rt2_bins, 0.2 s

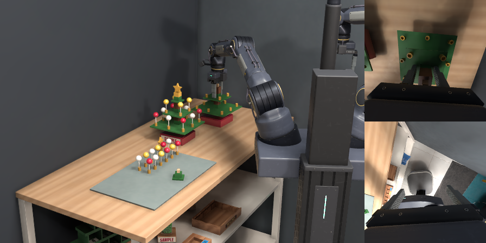R 358 -119 360, 0 0 -100, 0 -100 0, 110. L 646 395 146, -1 0 -100, 86 -51 0, 45. Base. Camera -1916 367 962, 93 7 -35, 8 -100 0

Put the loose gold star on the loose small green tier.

0 128 128 128 128 128 128 0 128 128 140 128 128 128 152 128 128 128
